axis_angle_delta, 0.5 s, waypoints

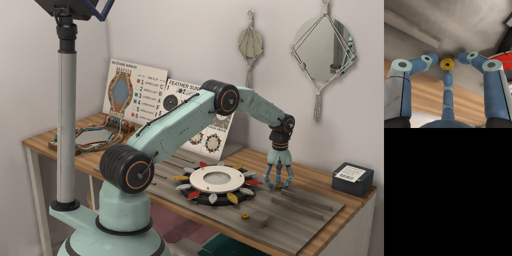R 617 -127 35, -1 -1 -100, 1 100 -1, 40, tips 0 -28 147, 24 14 147, -24 14 146. Base. Camera -857 -932 950, 71 59 -38, 64 -77 -2

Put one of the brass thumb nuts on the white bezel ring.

position: 0.0 0.0 -0.7; rotation: -0.07 -1.00 0.01 0.1; gripper: 3.0; thumb: 0.0 0.6 0.0; index: -0.5 -0.3 0.0; middle: 0.4 -0.2 0.0
base: 0.0 0.0 0.0
